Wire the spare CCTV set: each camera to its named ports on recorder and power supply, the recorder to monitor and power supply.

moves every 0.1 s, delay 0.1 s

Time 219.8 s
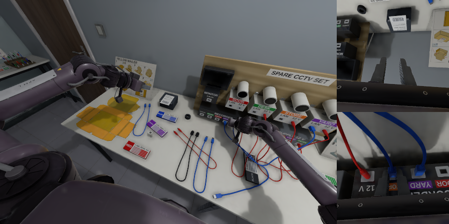C546 R607649364528575560409501541014e607591246 L473587382550562561423500564025e383551290 E524546

hold
hold
R503497503502500500500
R501498499501500500514
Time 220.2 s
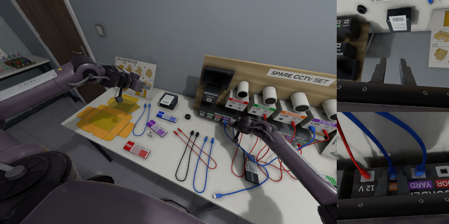C546 R607649364528575560409501542014e607591246 L473587382550562561423500564025e383551290 E524546

R500499499500500500500
R500499499
hold
hold
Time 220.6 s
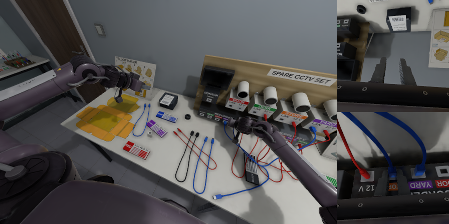C546 R607648363528575560409501542022e607591245 L472587382550562561423500564025e382550289 E524546

hold
R502498498
R500493494500498500500
R496487490500496500500
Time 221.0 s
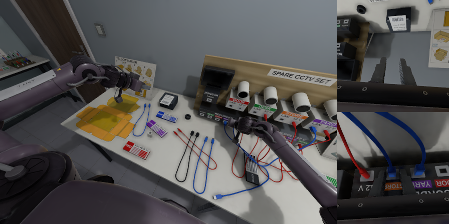C546 R607647362527575560409501540028e608591243 L472587382550562561423500564025e382550289 E524546

R492485485500492500500
R490486481500488500500
R488489478500485500500e514492480
R486493477500483501496e514491479
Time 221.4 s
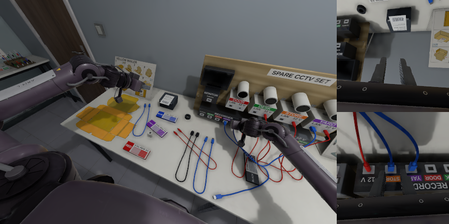C546 R603642356519575563404501527028e612590238 L472587382550562561423500564025e382550289 E524546

R486495476500482501500
R487496476500481500500
R487496476500481500500
R486497475500482500500
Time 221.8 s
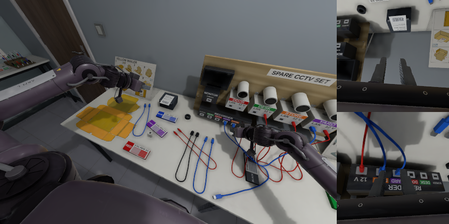C546 R596640344498575566400501496024e619585225 L472587382550562561423500564025e382550289 E524546

R486498474500482500500
R486498473500482501500
R485498471500482501500
R485499471500482500500
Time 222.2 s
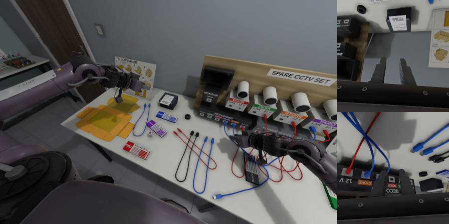C546 R590639334482575563404500472024e621582218 L472587382550562561423500564025e382550289 E524546

R485499471500482500500
R485499470500482500500
R485499470500482500500
R486500470500482500500
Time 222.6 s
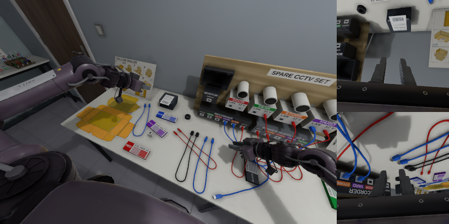C546 R583639321465575556416501447024e623578210 L472587382550562561423500564025e382550289 E524546

R486500469499482501500
R485500469499482501500e503490494
R485501469500481500500
R486500469500481500500
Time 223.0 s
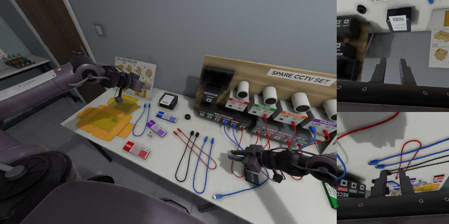C546 R576639306449575542437501423024e625573205 L472587382550562561423500564025e382550289 E524546

R486501468500482500500
R486502468500482500500
R487504468500482500500
R488506470500482500500
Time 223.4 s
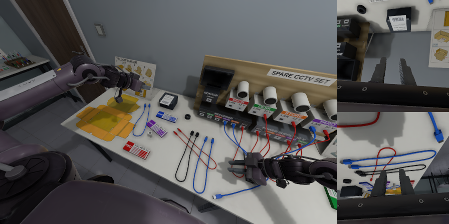C546 R570640293440575526461501408024e625571202 L472587382550562561423500564025e382550289 E524546

R488509471499482500500
R489511472499482500500
R490513473500482500500
R490514475500482500500
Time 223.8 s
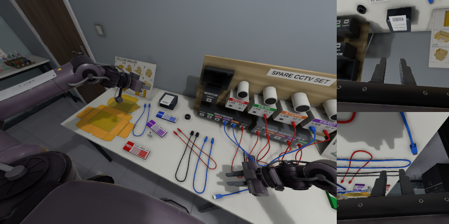C546 R565645280435575508488500401024e625573204 L472587382550562561423500564025e382551289 E524546

R492515477500483499500
R493514480500485499500
R495511484500489500500
R497507489500493500500
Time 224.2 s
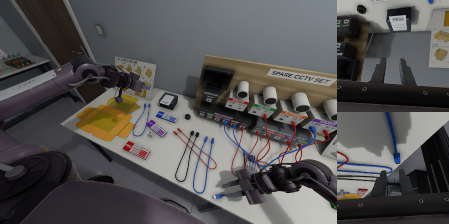C546 R561651272435576494510500401024e624576208 L472587382550562561423500564025e382550289 E524546

R498503494500496500500
hold
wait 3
R500500499
R500500500
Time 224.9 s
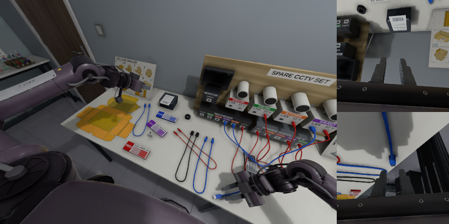C546 R561652271435576491514500401024e624576209 L472587382550562561423500564025e382550289 E524546

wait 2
R500500499
hold
R499501499
R496506498
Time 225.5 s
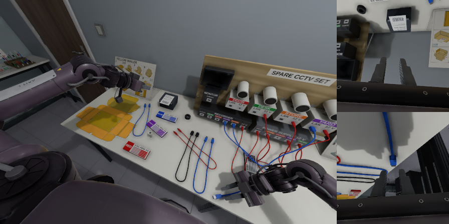C546 R561653271435576491514500401024e624576209 L472587382550562561423500564025e382550289 E524546

R493511497
R492514497
R493515497
R496514498
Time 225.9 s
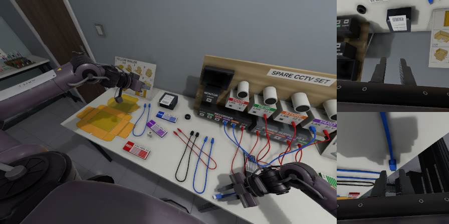C546 R557659270435576491514500401024e623579210 L472587382550562561423500564025e382550289 E524546

R498512499
R499507499
hold
hold
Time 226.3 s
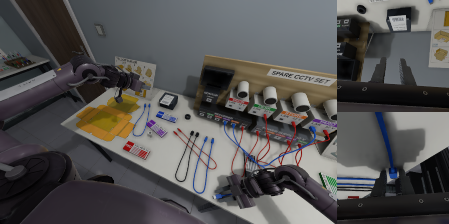C546 R557662270435576491514500401024e622581211 L472587382550562561423500564025e382550289 E524546

R500499498500500499476
hold
hold
hold
hold
